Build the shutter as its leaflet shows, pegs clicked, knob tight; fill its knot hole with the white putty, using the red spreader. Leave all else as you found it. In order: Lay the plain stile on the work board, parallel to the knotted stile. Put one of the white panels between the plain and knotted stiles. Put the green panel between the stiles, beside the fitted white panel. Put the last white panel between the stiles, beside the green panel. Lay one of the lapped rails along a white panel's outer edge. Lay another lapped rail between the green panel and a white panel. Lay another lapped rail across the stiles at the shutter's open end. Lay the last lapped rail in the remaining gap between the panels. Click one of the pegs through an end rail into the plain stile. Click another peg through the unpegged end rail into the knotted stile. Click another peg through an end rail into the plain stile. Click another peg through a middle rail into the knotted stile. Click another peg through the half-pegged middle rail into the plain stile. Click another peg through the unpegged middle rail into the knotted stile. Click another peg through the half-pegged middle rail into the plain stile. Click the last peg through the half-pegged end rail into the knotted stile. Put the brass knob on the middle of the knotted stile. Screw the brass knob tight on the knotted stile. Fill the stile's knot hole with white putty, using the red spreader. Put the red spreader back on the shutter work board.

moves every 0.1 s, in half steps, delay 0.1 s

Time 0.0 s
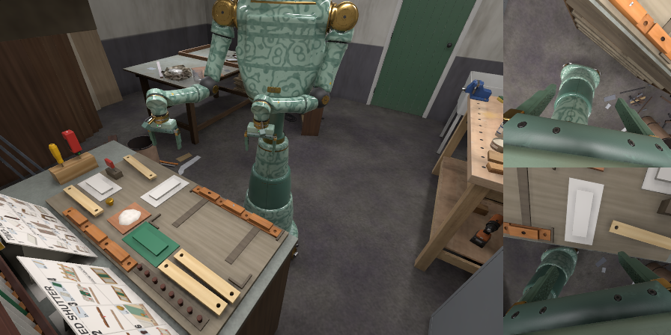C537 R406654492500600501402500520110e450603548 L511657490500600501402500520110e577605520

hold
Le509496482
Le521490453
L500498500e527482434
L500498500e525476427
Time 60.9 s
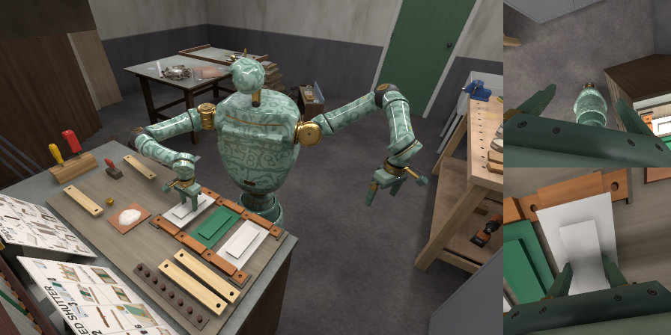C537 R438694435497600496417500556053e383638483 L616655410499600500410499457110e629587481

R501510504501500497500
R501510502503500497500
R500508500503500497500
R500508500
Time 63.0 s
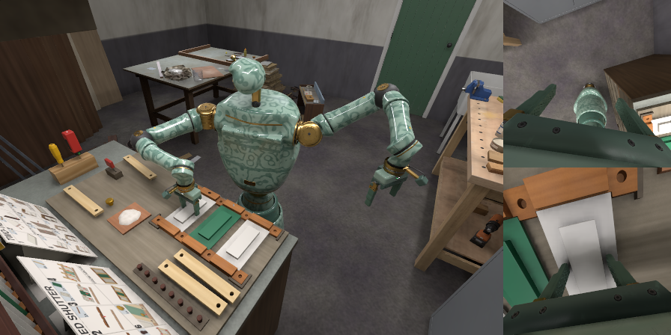C537 R438698435500600500417500555068e383642483 L616655410499600500410499457110e629587481

R492470501500502500500
R472452503502504499500
R446448503501514497500
R413460503499530498500
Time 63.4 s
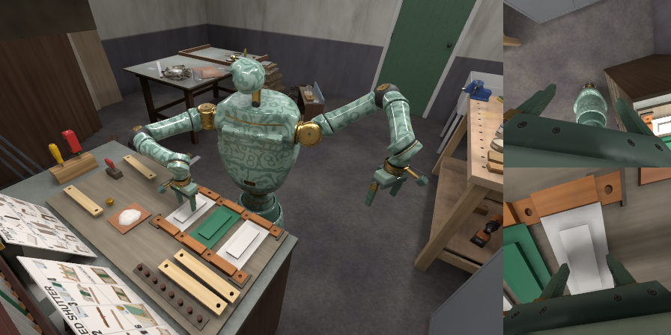C537 R432689436501600500420501560068e380635487 L617655410499600500410499457110e629587481

R390476504500544500495
R382486505500552500500
R383492502501554502497
R381494503501556502500
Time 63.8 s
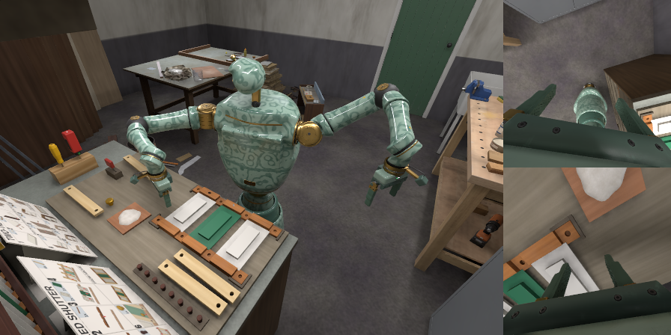C537 R407686437501600500447501585060e375632502 L616655410499600500410499457110e629587481

R382496505500556500496
R380498505500556500500
R379498503501556502496
R383498502501556502500
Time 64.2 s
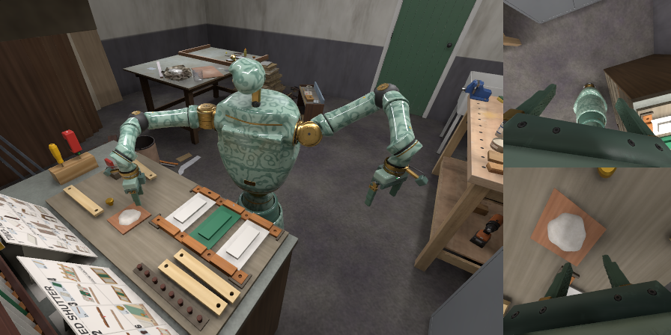C537 R380685438501600500487500599052e373631510 L616655410499600500410499457110e629587481

R381498503501556502500
R381498503501554502500
R383500502501554502500
R382502500499554503500
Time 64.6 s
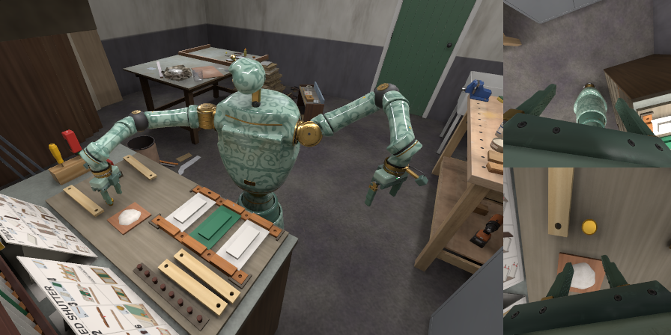C537 R354685439501600501530499595052e373631508 L616655410499600500410499457110e629587481

R387504501499548503500
R398508502499536503500
R420512499501520502500
R449516498501508504500
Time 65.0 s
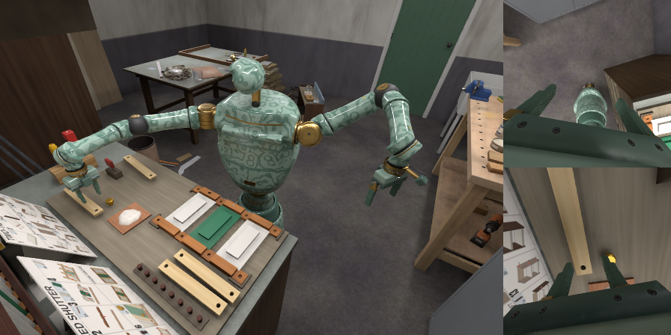C537 R333686440502600500554499584052e375632500 L616655410499600500410499457110e629587481

R477516499
R491508499499500503500
hold
hold
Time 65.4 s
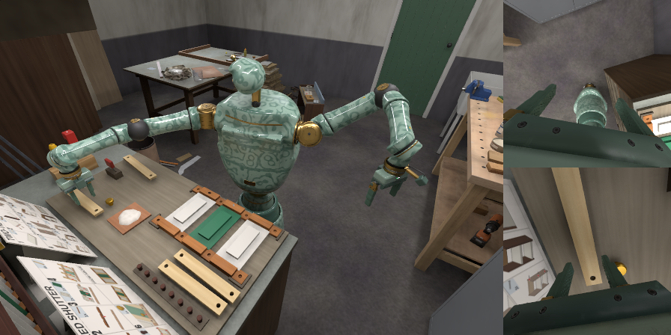C537 R328689440501600500556500583052e378633492 L616655410499600500410499457110e629587481

hold
hold
R501504502
R501510502
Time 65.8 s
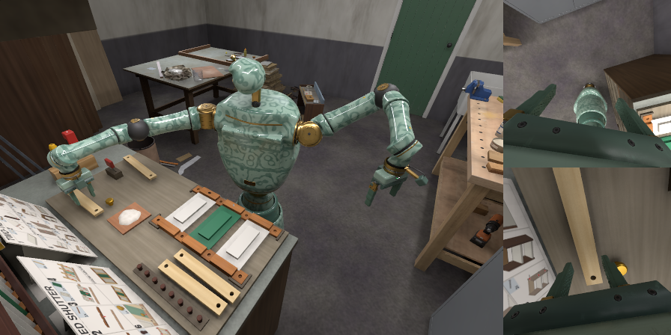C537 R328689440500600500556500583052e378633492 L616655410499600500410499457110e629587481

R503520501501498502500
R504528501
R503532501
R500530500
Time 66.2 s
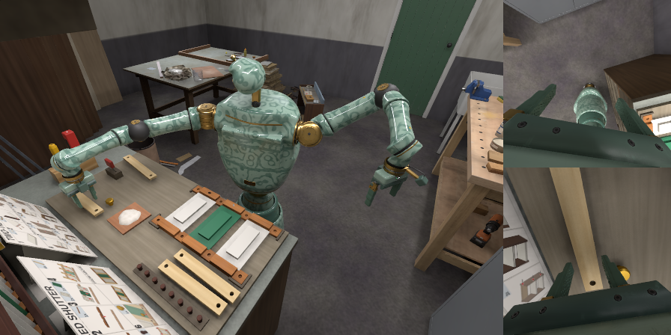C537 R329694440499600500555500583052e378635493 L616655410499600500410499457110e629587481

R500522500
R500512500
hold
hold
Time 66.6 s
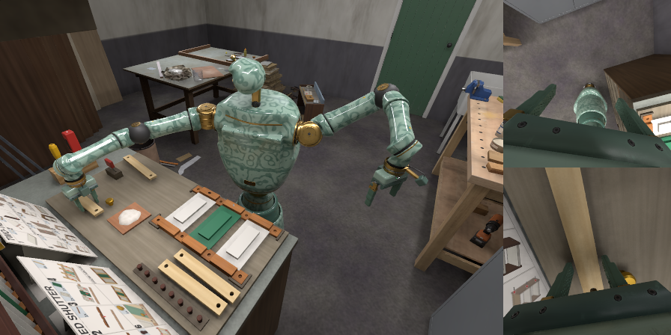C537 R329699440500600500555500583052e378637493 L616655410499600500410499457110e629587481

R500500500500500500478
hold
hold
hold
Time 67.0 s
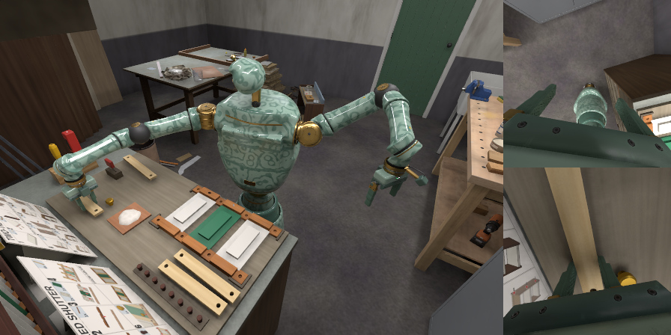C537 R329699440500600500555500583039e378637492 L616655410499600500410499457110e629587481

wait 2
R501484502
R504468501
R523452505500496500500
R547446510500488500500
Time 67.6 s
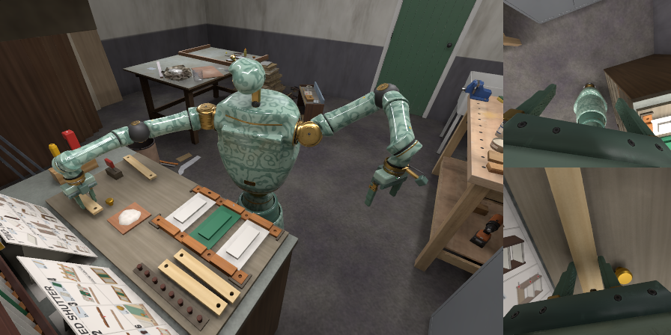C537 R330694440500600500555500583039e378636494 L616655410499600500410499457110e629587481

R580458518502472499500
R604474523502458499500
R617488525502448499500
R626494526502440499500
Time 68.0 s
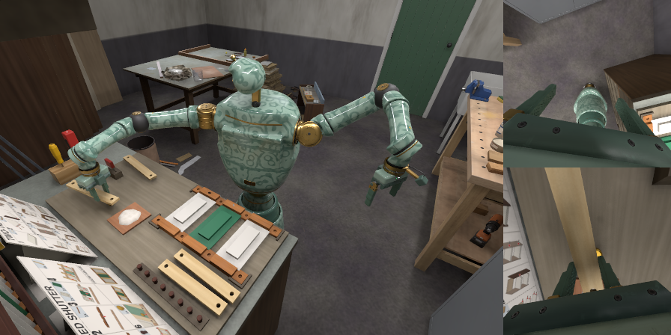C537 R351686444498600500528501596039e372633513 L616655410499600500410499457110e629587481

R631498527503436501500
R628500526503436501500
R630502525500434500500
R628502526500436500500e500494506
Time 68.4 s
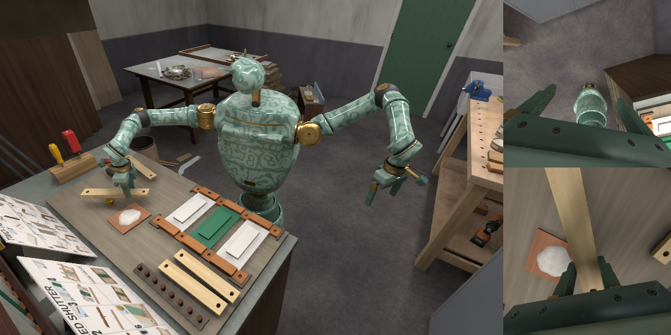C537 R376686448496600499486500599039e372633520 L616655410499600500410499457110e629587481

R628502526502436499500
R630502525502436499500
R633504527500436500500
R626506526500438500500
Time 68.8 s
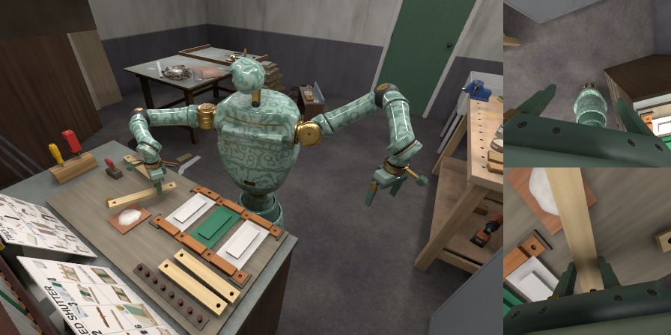C537 R408687454496600497436500577039e372632517 L616655410499600500410499457110e629587481

R619510523500450500500
R607516520500464500500
R576520515499480498500
R540522508499492498500
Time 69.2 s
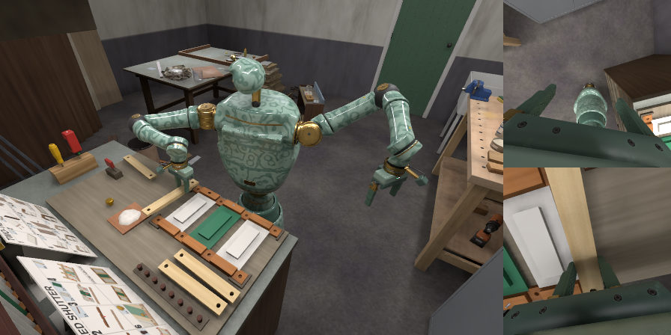C537 R430690458497600496417500556039e374635504 L617655410499600500410499457110e629587481

R516516505
hold
hold
hold
R499502498
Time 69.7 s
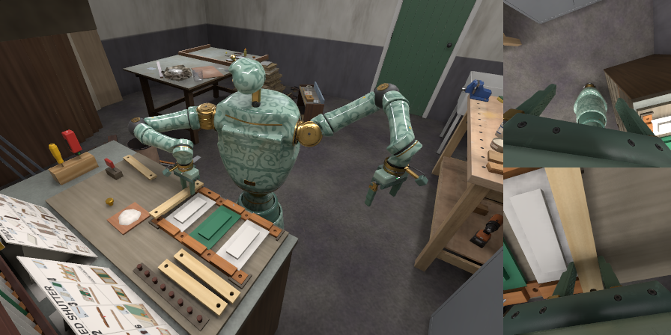C537 R432692458497600496417500555039e374636503 L616655410499600500410499457110e629587481

R499506498
R499510498
R499510498
R500508500
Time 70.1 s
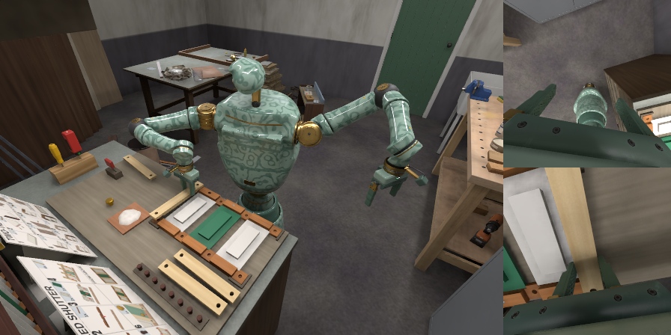C537 R432694458497600496417500555039e375637502 L616655410499600500410499457110e629587481

R502508499
R503510501
R501510504
R501508504501500497500
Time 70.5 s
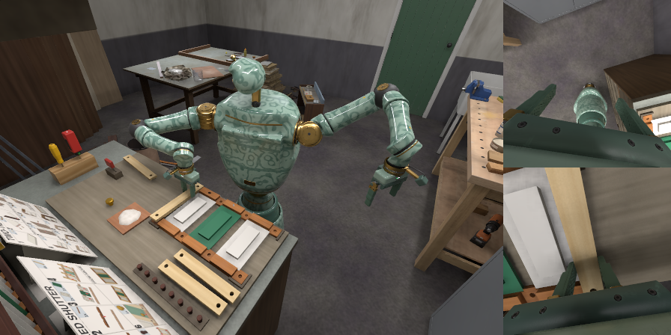C537 R432696458497600496417500555039e375638502 L616655410499600500410499457110e629587481

R501508502503500497500
R500508500505500496500
R500508500505500496500
hold
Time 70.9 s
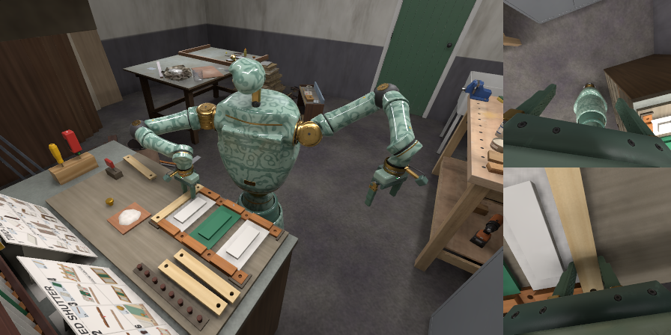C537 R432698458500600499417501555039e375640503 L616655410499600500410499457110e629587481

hold
hold
R500500500500500500500
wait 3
R500498500
hold
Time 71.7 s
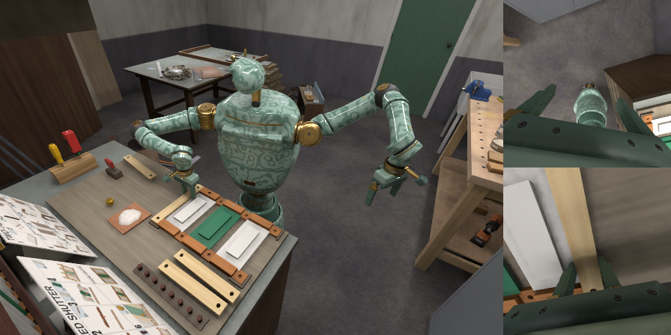C537 R432698458500600499417501555039e375640502 L616655410499600500410499457110e629587481

hold
hold
R501500502500500500513
hold
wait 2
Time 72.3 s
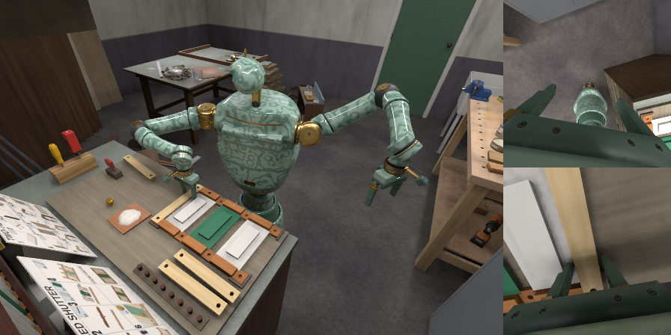C537 R432698458500600499417501555052e375639502 L616655410499600500410499457110e629587481

R500498500
R500490500
R500480500
R500462500
R500444500
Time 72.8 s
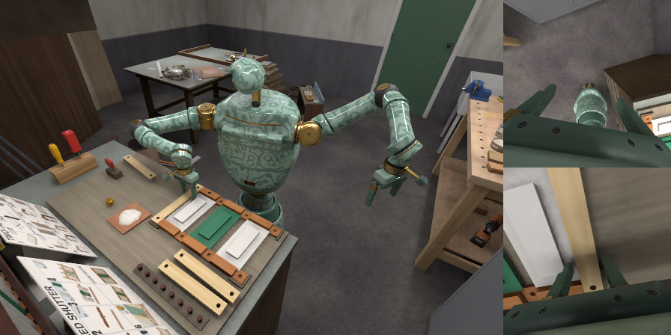C537 R432693458500600499417501555052e375637502 L616655410499600500410499457110e629587481

R501452502502500499500
R501474502
R500488500
hold
